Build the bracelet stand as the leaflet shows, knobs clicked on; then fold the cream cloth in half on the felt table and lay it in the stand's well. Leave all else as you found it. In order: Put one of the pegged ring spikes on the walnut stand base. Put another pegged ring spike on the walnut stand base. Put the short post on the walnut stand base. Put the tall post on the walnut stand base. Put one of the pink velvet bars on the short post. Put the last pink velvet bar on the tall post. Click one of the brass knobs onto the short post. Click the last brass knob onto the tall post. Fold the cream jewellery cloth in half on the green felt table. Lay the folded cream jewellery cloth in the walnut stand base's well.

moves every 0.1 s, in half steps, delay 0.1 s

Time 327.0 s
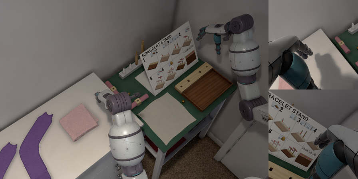C557 R605767501500600500436500577119t521486652i530630654m506630655e656792413 L469776405500600501564501423119t521513652i530370654m506370654e511788295

hold
R487506493t500503501i500497501m500496500 L508500489t500497501i500503501m500504500
R467514482t500507501i500493501m500493500 L522498469t500493501i500507501m500507500
R442526468t500510501i500490501m500490500 L538498445t500490501i500510501m500510500
R422532460t500511500i500490500m500489500 L549494427t500489500i500510500m500511500
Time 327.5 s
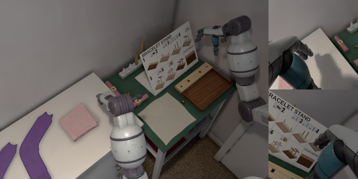C557 R599770498500600499436501577109t521493653i530622655m506623654e653794410 L473776400499600501564501423108t522506653i530378655m506377654e512791291

R411538454t500510500i500490500m500489500 L559494415t500490500i500510500m500511500
R408540451t500510500i500490500m500489500e493518473 L562494412t500490500i500510500m500511500
R413538454t500511500i500490500m500489500e498516479 L564494412t500489500i500510500m500511500
R426534461t500511500i500490500m500489500e498512484 L563494413t500489500i500511500m500511500
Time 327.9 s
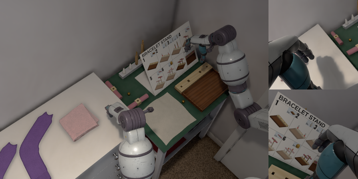C557 R583777489501600499436501577086t521504653i530611655m506611654e649797405 L484775385499600502564502423086t522495653i530389655m506389654e515795281

R439526468t500512500i500489500m500489500e507506493 L560494419t500489500i500511500m500511500
R456520476t500511500i500489500m500489500e514502500 L549496427t500496500i500502500m500501500
R474510486t500510500i500489500m500489500e508500500 L539496443t501485499i500508499m500505499
R489508494t500509500i500489500m500489500 L529500459t499500500i500502500m500502500e498500467
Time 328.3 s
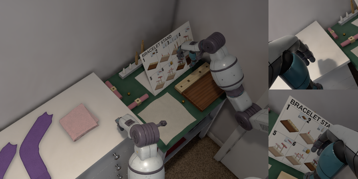C557 R571782483501600500436501577055t521520653i530595655m506595655e651799403 L496774368499600502564502423063t522483653i530400655m506398654e520800266

Rt500509500i500494500m500495500 L518498476497500497500t500501500i500501500m500501500e487490476
Rt500507500i500494500m500495500 Lt499504500i500499500m500501500
Rt500502500m500497500 L501498499m500501500
Rt500499500i500498500m500499500
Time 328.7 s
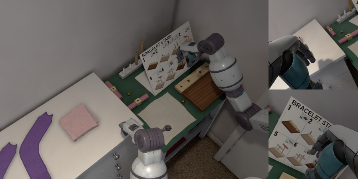C557 R571782483500600500436500577039t521528653i530587655m506588655e651799403 L499773365500600501564501423060t521483653i530402655m506401654e518799263

Rt500504499i500496499m500498499
Rt500502500i500500499m500499500
Rt500503500i500498500 B501502499
Rt500505499i500497499m500498499 B502505499
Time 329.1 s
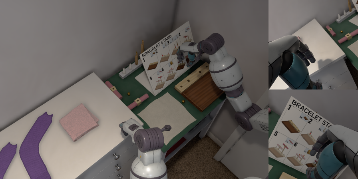C557 R571782483500600499436500577035t522530653i530585654m506586654e651799403 L499773365500600500564500423060t521482653i530402654m506402654e518799263

Rt500499500i500501500m499500500 B503509498
Rt500499500m500501500 B503513497
Rt500497501i500503501m500501501 B505517495
B506521495
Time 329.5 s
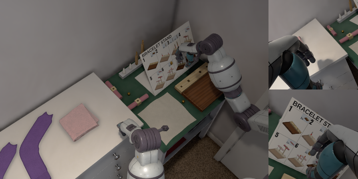C557 R568782481500600499436501577035t521530653i530586654m506586654e647799401 L495773364500600500563500422060t521482653i530402654m506402654e513799262

B507524494
B508527494
B509530492
B509532492
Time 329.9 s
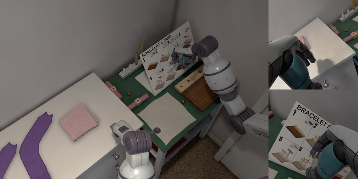C557 R561782478500600499438500578036t521530653i530586655m506586655e639799397 L486773362500600500562500421060t521482653i530402654m506402654e503799260

B510535491
B511537491
B512538490
B512539490
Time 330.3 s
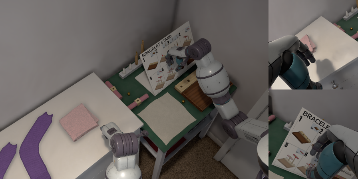C557 R552782474500600499440500580036t521530653i530586655m506586655e627799390 L474773360500600500560500420060t521482653i530402654m506402654e488799258

B512541490
B512542490
B512542490
B512542490
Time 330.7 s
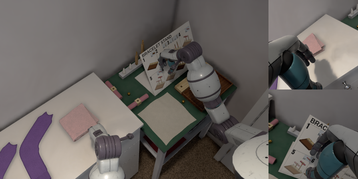C557 R541782469500600499442500582036t521530653i530586655m506586655e614799384 L459773358500600500557500418060t521482653i530402654m506402654e471799255

B512541490
B513540490
B512539490
B512538490
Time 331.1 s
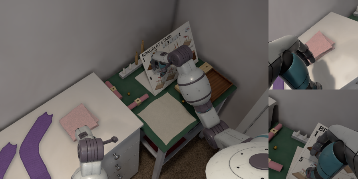C557 R531782466500600500444500583036t521530653i530586655m506586655e604799379 L447773356500600500555500417060t521482653i530402654m506402654e458799253

B511536491
B510534491
B509532492
B508529493
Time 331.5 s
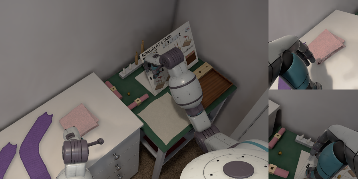C557 R522782463500600499446501584036t521530653i530586655m506586655e592799374 L435773355500600500553500415060t521482653i530402654m506402654e443799252

B508526494
B507523494
B506520495
B504516496
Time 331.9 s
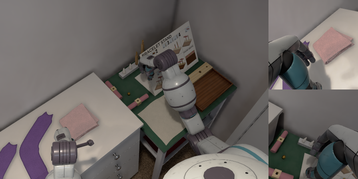C557 R514782460500600499448501585036t521530653i530586655m506586655e581799370 L425773355500600500552500414060t521482653i530402654m506402654e429799251

B503512497
B502508498
B502505499
hold
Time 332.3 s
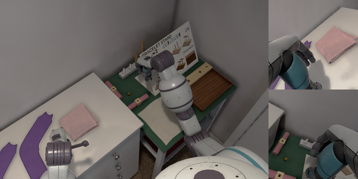C557 R512782459500600500448501586036t521530653i530586655m506586655e579799368 L422773354500600500551500414060t521482653i530402654m506402654e426799251

hold
hold
hold
hold
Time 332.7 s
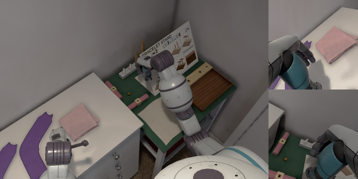C557 R512782459500600499448501586036t521530653i530586655m506586655e578799368 L422773354500600500551500414060t521482653i530402654m506402654e425799251

hold
hold
R477510509504506501500
R452522517507514501500
R427536526511522503500e484500499
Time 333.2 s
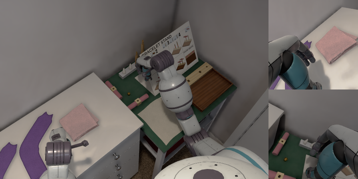C557 R509783460499600501451499587036t521530653i530586655m506586655e575799367 L422773354500600500551500414060t521482653i530402654m506402654e425799251

R411542536514528506500e486496503
R413550549517532506500e489490511
R417554559517530506500e483484517
R431556573513520504500e490472533
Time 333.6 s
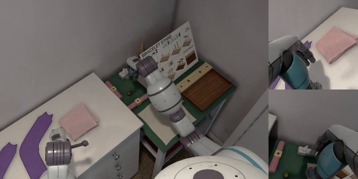C557 R493792469498600510469490595036t521530653i530586655m506586655e572797370 L422773354500600500551500414060t521482653i530402654m506402654e425799251

R446558584507510504500e485468538
R470556596
R487558599
R498550591
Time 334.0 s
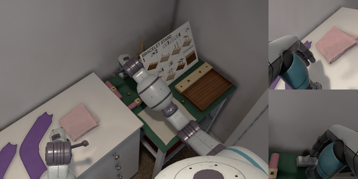C557 R483804486498599513476487596036t522530653i530586655m506586655e568790378 L422773354500600500551500414060t521482653i530402654m506402654e425799251

R501548574
R502546547
R500538523
R499524507
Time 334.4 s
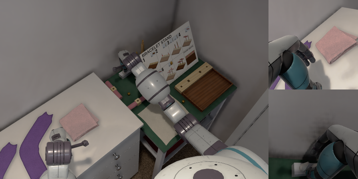C557 R483812498497599513476487596036t522530653i530586655m506586655e565786381 L422773354500600500551500414060t521482653i530402654m506402654e425799251

hold
hold
hold
hold
R497522506t500502500i500499500
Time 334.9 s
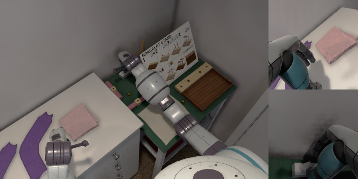C557 R483815499497599514476486596036t522530653i530586655m506586655e565786381 L422773354500600500551500414060t521482653i530402654m506402654e425799251

R496542510501500499500t500506499i500497499m500498499
R494554509t500502500i500498500m500498500
R497548506t500503500m500499500
R500540503t500506499i500496500m500498500
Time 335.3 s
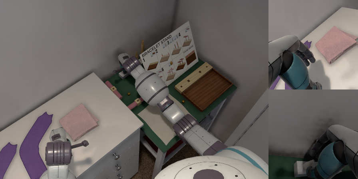C557 R482823501498599514476486596031t522533653i530584654m506585654e563786380 L422773354500600500551500414060t521482653i530402654m506402654e425799251

R503532500t500501500i500499500m500499500
R500516500t500498500m500499500
hold
hold
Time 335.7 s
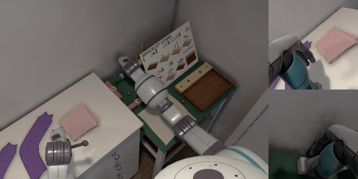C557 R482828501497599514476485596028t522535653i530582654m506584654e563787379 L422773354500600500551500414060t521482653i530402654m506402654e425799251

hold
Rt500503500i500497500m500497500
Rt500504500i500495500m500495500
Rt500504500i500495500m500495500
Rt500504500i500495500m500495500
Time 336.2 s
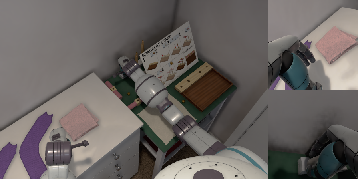C557 R482828501497599515476485596022t522536653i530578655m506579654e563787379 L422773354500600500551500414060t521482653i530402654m506402654e425799251

Rt500499500i500495500m500495500
Ri500495500m500495500
Ri500494500m500495500
Ri500500499m500495500
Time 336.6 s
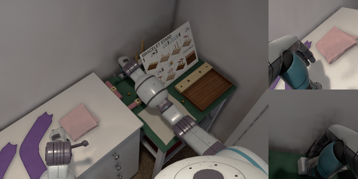C557 R482828501497599515476485596018t521536653i530574655m506574655e563787379 L422773354500600500551500414060t521482653i530402654m506402654e425799251

Ri500501499m500495500
Rt500502499i500497499m500500499
Rt500506499i500493499m500499499
Rt501510498i500491498m500498498
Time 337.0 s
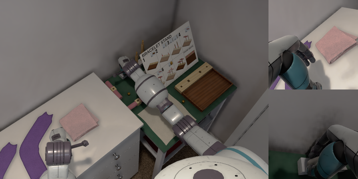C557 R482828501497599515476485596016t522536653i530573654m506572654e563787379 L422773354500600500551500414060t521482653i530402654m506402654e425799251

Rt501508499i500493498m500498499
hold
hold
hold
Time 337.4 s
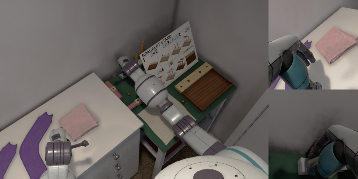C557 R482828501497599515476485596013t522538653i530572655m506571654e563787379 L422773354500600500551500414060t521482653i530402654m506402654e425799251

R500484500
R501464499
R504434490t501507498i499493498m500498499
R510420476
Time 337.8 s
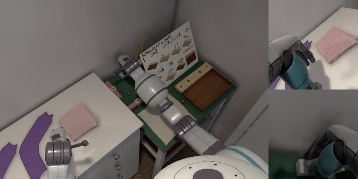C557 R482822500497599515476485596012t522538653i530571654m506571654e564787380 L422773354500600500551500414060t521482653i530402654m506402654e425799251

R522430446e538522484
R533454418t501509498i500493498m501497500e556540466
R542480398t501510498i500492498
R546490394t501511497
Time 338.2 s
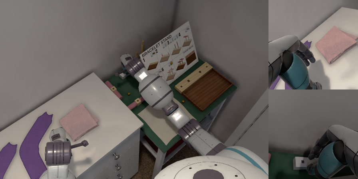C557 R487811489497599515476484596011t522538653i530570654m506570654e571791377 L422773354500600500551500414060t521482653i530402654m506402654e425799251

R546494394m500497498
R550492395
R559490401
R566488405
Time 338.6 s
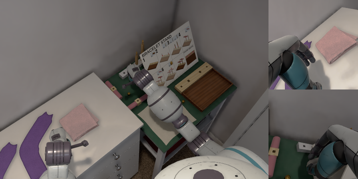C557 R498809468497599516476484596011t522539653i530570655m506570654e583802364 L422773354500600500551500414060t521482653i530402654m506402654e425799251

R576484415e575524453
R584482429e582516460
R599484457e585506468
R609492484e585498474
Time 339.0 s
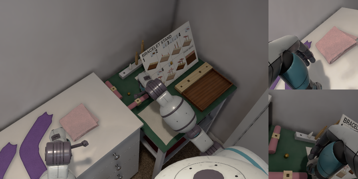C557 R516805451497599516476484596011t522539653i530570655m506570654e603808352 L422773354500600501551500414060t521482653i530402654m506402654e425799251

R612498512497502500500e583490484
R611504530
R606506546
R602510553
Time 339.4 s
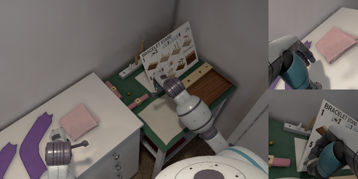C557 R536805455497599515476485596011t522539653i530570655m506570654e616806350 L422773354500600500551500414060t521482653i530402654m506402654e425799251

R599512556
R599512559501502499500
R598510560
R598510560
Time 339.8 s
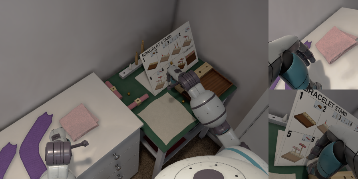C557 R556808467497599515477485596011t522539653i530570655m506570654e628802351 L422773354500600500551500414060t521482653i530402654m506402654e425799251

R598512560
R598512560
R595512560
R597510561500502500500
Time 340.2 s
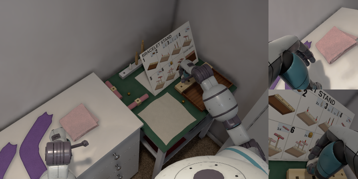C557 R575810480498599515477485596011t522539653i530570655m506570654e637796353 L422773354500600500551500414060t521482653i530402654m506402654e425799251

R595512563i499491497m500498500
R595510563
R594512564
R592512566
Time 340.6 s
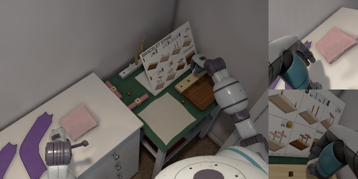C557 R594812493497599514478486596011t521539653i530570655m506571655e643790357 L422773354500600500551500414060t521482653i530402654m506402654e425799251

R590512569
R587514569
R577516562
R563522550
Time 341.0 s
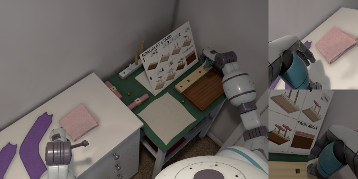C557 R614816508497599514478486596011t521539653i530570655m506571655e646781366 L422773354500600500551500414060t521482653i530402654m506402654e425799251

R538528532
R516530515
R503524503
Rt501507498i500494497
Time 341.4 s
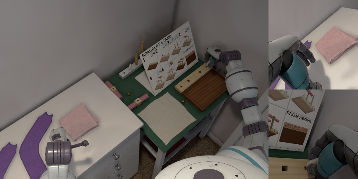C557 R619821513497599514478486596011t521539653i530570655m506571655e644780369 L422773354500600500551500414060t521482653i530402654m506402654e425799251

hold
Rm500499499
Ri500494498
hold
